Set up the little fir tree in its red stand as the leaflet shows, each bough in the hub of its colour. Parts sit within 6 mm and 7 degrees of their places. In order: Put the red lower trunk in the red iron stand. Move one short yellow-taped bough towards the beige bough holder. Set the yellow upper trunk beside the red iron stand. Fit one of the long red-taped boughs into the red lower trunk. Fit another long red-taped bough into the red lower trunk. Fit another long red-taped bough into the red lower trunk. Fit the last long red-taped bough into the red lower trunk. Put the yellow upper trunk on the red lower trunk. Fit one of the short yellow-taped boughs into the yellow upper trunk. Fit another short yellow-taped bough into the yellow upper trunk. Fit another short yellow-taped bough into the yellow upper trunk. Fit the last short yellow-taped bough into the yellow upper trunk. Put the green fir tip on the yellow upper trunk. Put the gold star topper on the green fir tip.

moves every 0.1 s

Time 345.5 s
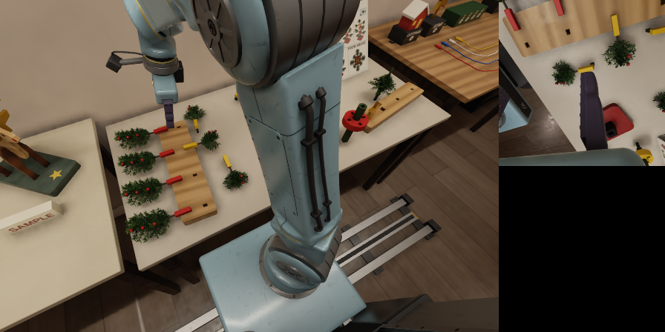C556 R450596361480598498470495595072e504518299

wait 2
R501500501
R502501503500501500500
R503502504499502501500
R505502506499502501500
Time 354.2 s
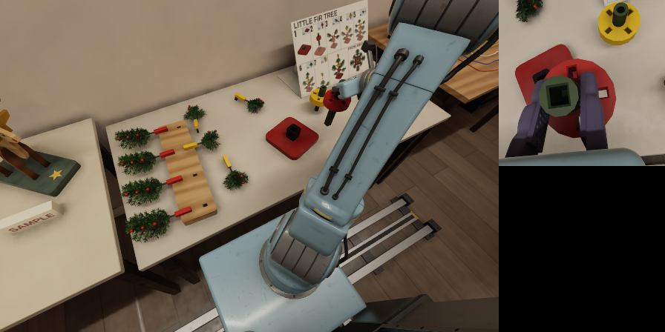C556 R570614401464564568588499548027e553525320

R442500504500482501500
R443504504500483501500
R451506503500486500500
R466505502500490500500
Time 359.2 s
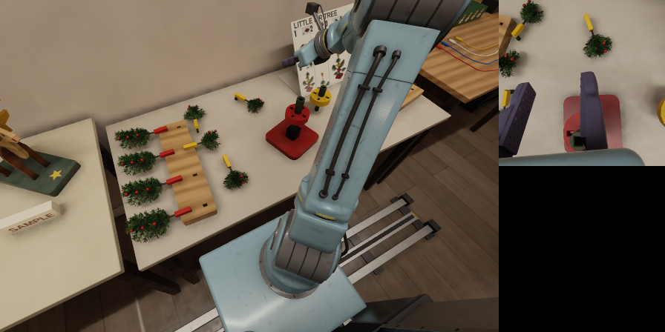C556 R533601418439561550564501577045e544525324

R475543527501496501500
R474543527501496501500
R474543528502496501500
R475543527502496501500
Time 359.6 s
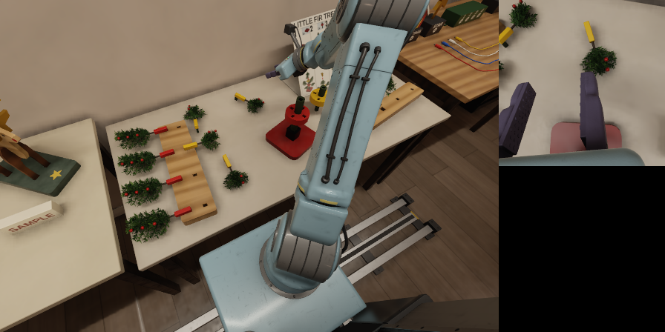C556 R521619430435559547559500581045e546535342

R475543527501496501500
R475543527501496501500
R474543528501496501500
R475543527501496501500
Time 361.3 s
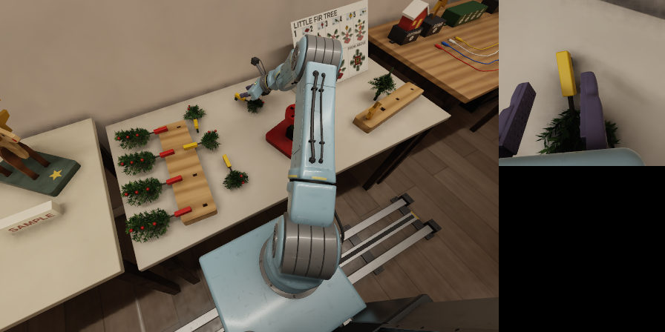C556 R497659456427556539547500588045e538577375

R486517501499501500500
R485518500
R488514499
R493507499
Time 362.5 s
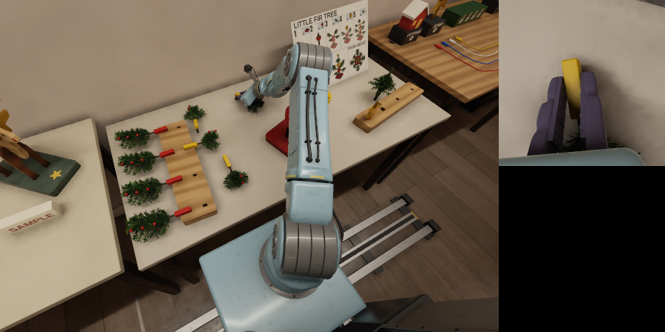C556 R491667456427556540548500588013e535582377

hold
hold
R499498499500501500500
R498494499500503501500
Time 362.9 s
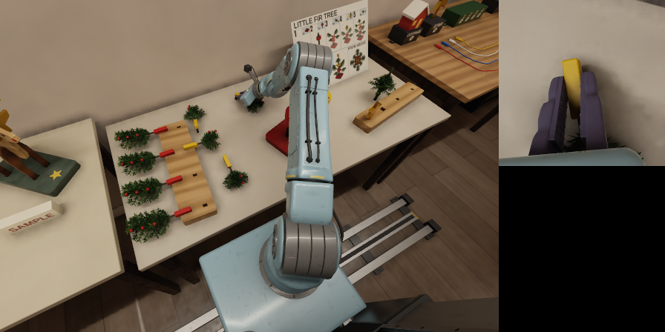C556 R491666455428556540549500587013e535582377

R494490497500508501500
R491489496500513500500e503481492
R490490495500515499500e507482492
R492492494500515500500e501484493
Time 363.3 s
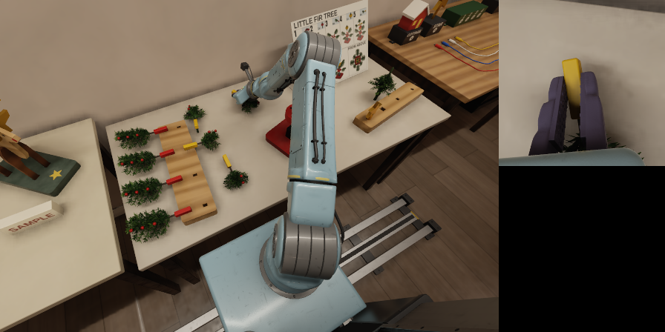C556 R487662454437556553565501576013e537575374

R490494493500514500500e482482493
R489495493500514500500e462480492
R489495494500516499500e448480490
R489499494500517499500e440485488
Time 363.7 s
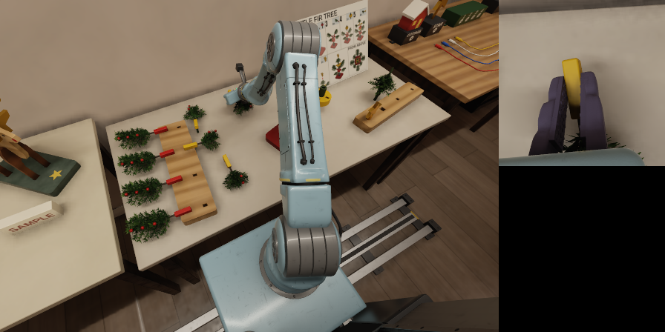C556 R483660451448556564578501563013e524567371

R488503493501519500500e437492487
R488506493501520500500
R489508493501520499500
R491507494500516499500e448505485
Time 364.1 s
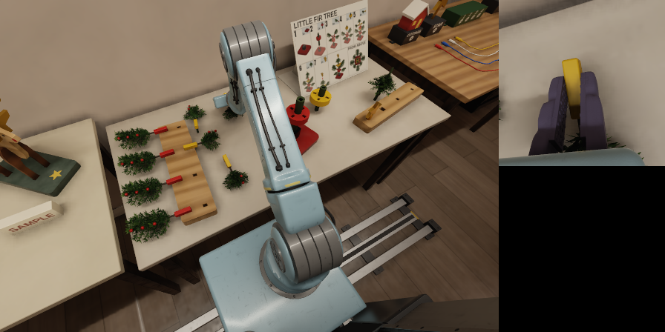C556 R478663448468556576592500539013e499565365

R493504495500511500500e460506487
R496501498501506500500
hold
hold
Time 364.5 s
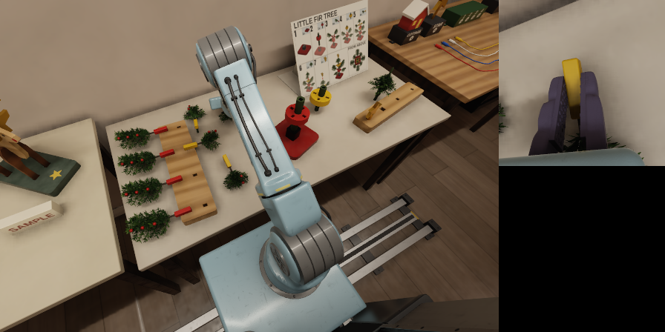C556 R477664446476556579596500529013e488567361

R500503500
R500505500500499500500e496505501
R500506500e493507500
R500506500e493507500
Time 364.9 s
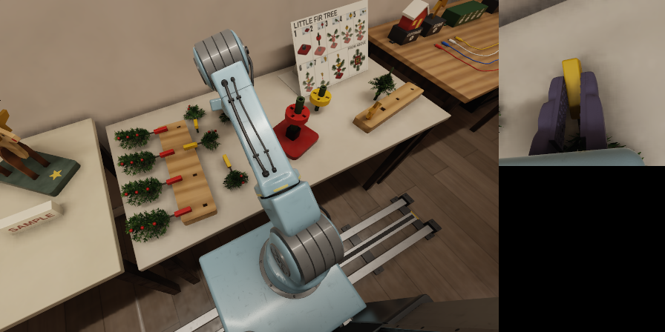C556 R477665446476556579596500530013e486569362

R500505500e493505500
R500503500e494503499
Re496502499
hold
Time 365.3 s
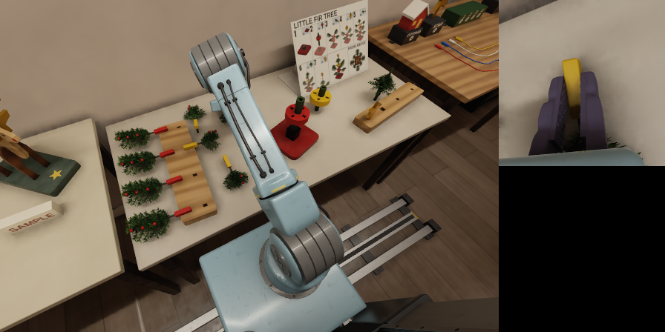C556 R477667446476556579596500530013e484570361

hold
R500501500500499500540
R500501500500499500540e495502498
R500500501501500500540
hold
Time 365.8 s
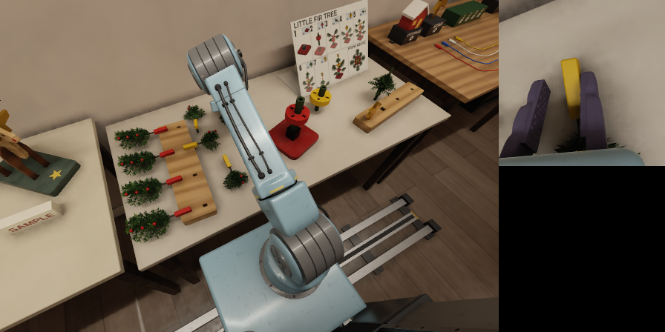C556 R477667446475556579595500530037e483571361

hold
hold
hold
hold
R501498499
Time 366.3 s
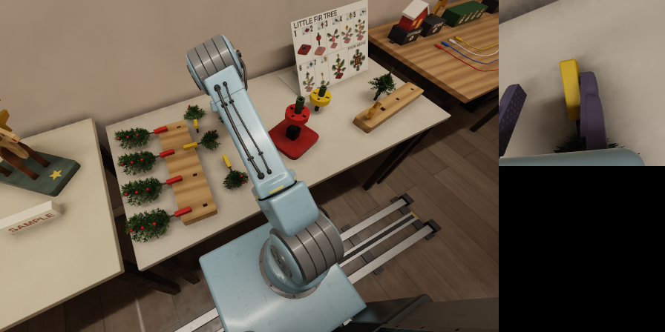C556 R477667446475556579595500530054e482571361

R503495497
R508488492
R514480487
R523473486499500500500
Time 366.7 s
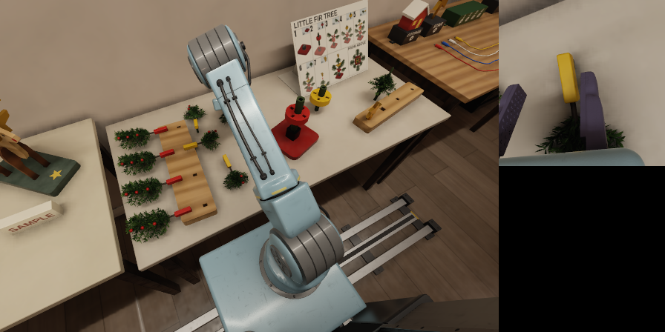C556 R480662443475556579595500530054e484565359

R532471489
R540470493499501500500
R546470496
R547471497499501499500
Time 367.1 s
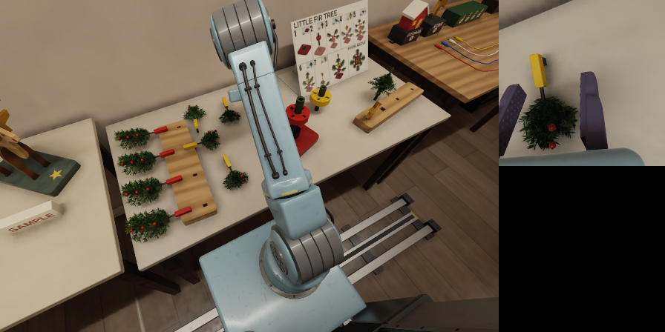C556 R499647439476557579596500529054e497552355

R548470498499502499500
R548471497
R549473497499501500500
R551477497499501500500
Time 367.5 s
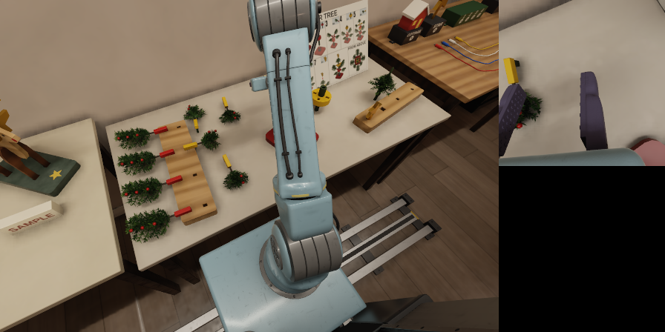C556 R520635438478558579596500527054e513542351

R552481497499501500500
R554490497499501500500
R555498497499501500500e536499501
R556503497499502500500e535504504
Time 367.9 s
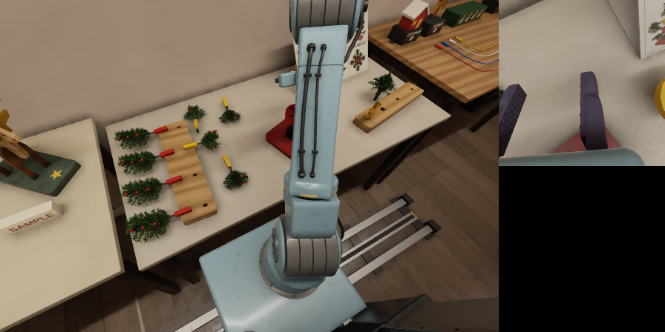C556 R543632436479559578597500526054e529539349

R555505497e532507505
R556507496499501500500e532509505
R555507497499501500500e531510505
R554506497e530511505
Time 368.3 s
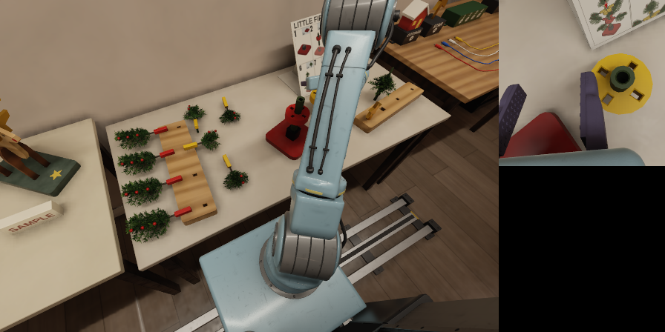C556 R567634435481560578597500524054e543543351

R550506497499501500500e528511504
R537505497
R524503498500501500500
R510501500
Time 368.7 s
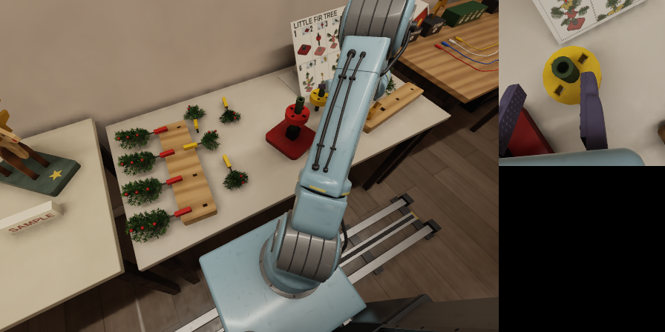C556 R581636433481560578597500523054e552547352

R503500500
hold
hold
R498505503
R496511506
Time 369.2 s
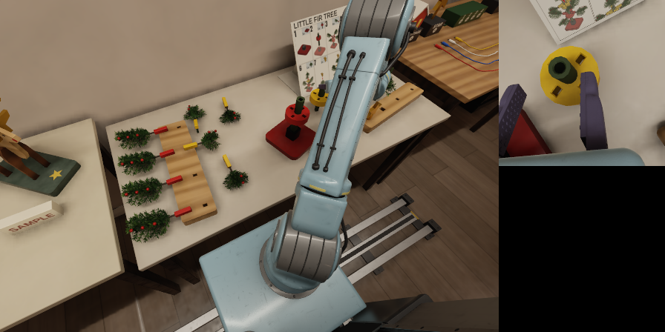C556 R581638434482560578597500523054e553548353

R494518510500500499500
R492521513
R491522514
R492520512
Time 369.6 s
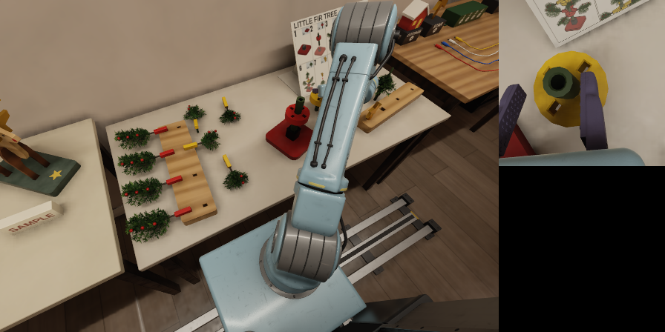C556 R578646440482561578597499523054e552554359

R494513507
R495507504
hold
hold
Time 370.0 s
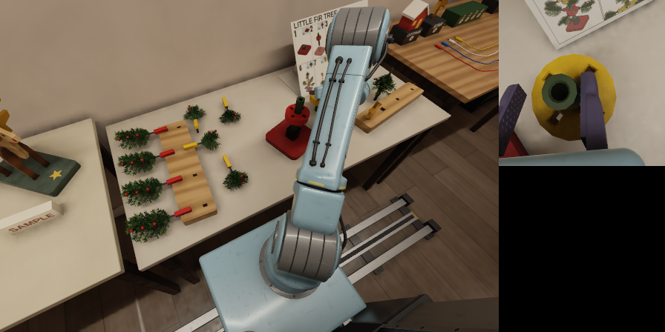C556 R577649441482561578597499523054e551557361

hold
R500500500500500500460
R500500500500500500460
R500500500500500500460
R500500500500500500460
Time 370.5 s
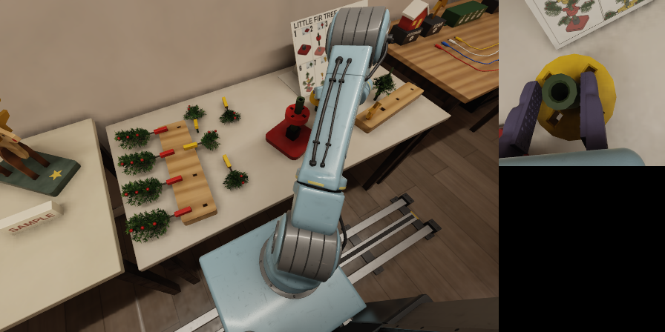C556 R577649441482561578597499523030e551557361

R500500500500500500470
hold
hold
R500497500
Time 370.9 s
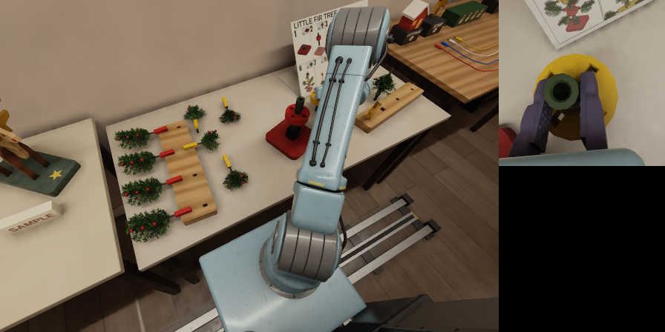C556 R576649441482561578597499523025e551557361

R500492500
R500484500
R499478499
R497473499
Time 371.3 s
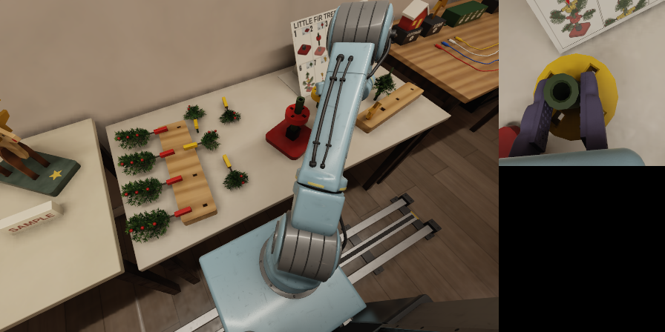C556 R576643441482560578597499523025e550553358

R494471497500499500500
R482472492500497500500
R469476486500495500500
R458480482500492500500
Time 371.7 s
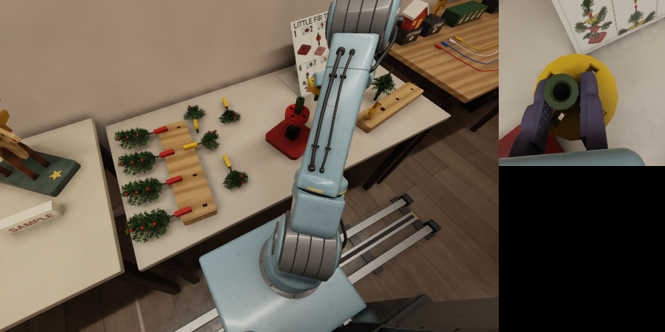C556 R569632438479561577596499527025e545544351

R452484480500491501500
R450486479500491501500
R449486478500490500500
R448486477500490500500
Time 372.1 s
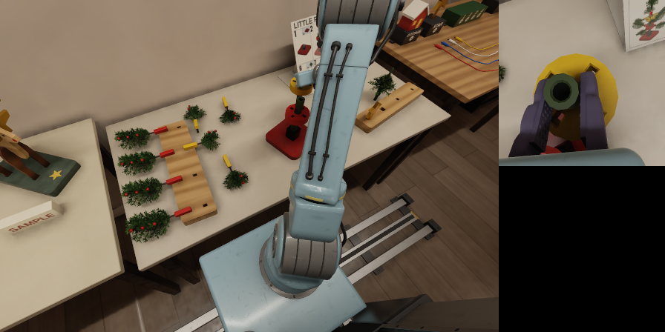C556 R550626430470560574593499538025e538535342

R448488477499491500500
R451496479499491500500
R453506479500491501500
R455519480500491501500
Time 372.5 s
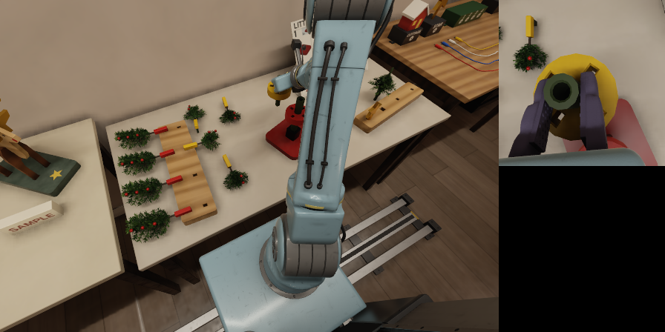C556 R526623419459561568586500552025e530530336

R456527481500491500500
R457532481500492500500
R458532481500492500500
R459531481500493500500e485514518
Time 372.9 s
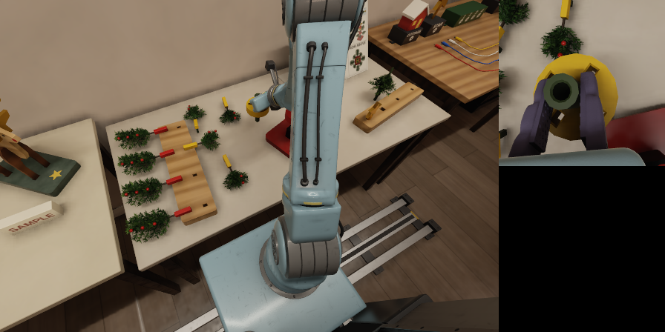C556 R507636411451561563578500562025e523534342

R462529483500493500500e485515517
R473521487500495500500
R482514491500496501500
R492506496
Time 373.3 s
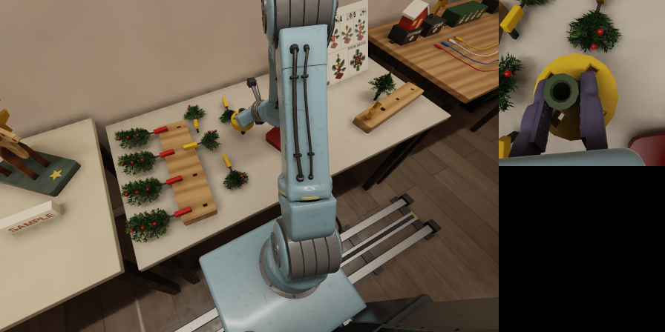C556 R495646405446560559573500568025e518539348

hold
hold
hold
R501502500
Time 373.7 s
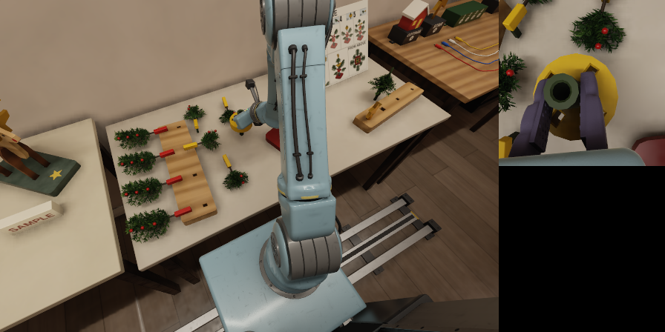C556 R494646405445560558573500569025e518539348

R501504500
R501506501
R501506501499500499500
R501505500
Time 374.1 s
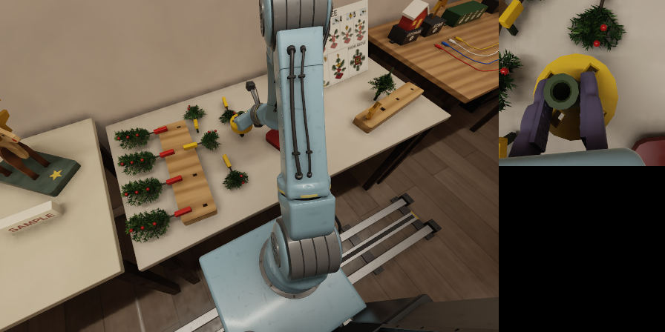C556 R494649405446561558573500569025e517541350

R500502499500500500500
R500501500
hold
hold
